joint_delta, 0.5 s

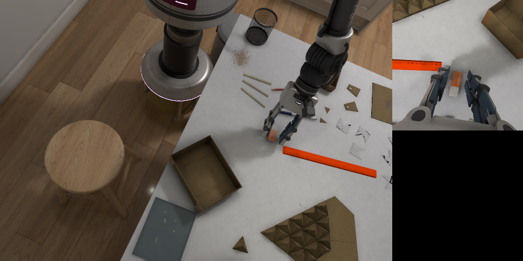R joints -65 72 88 -76 26 -43, 362 446 782, 48 0 -88, 0 -100 0, 45. Torso joints 145. Camera 790 243 1521, -40 -2 -92, -38 91 15

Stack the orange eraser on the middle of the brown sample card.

R500500500501500499466
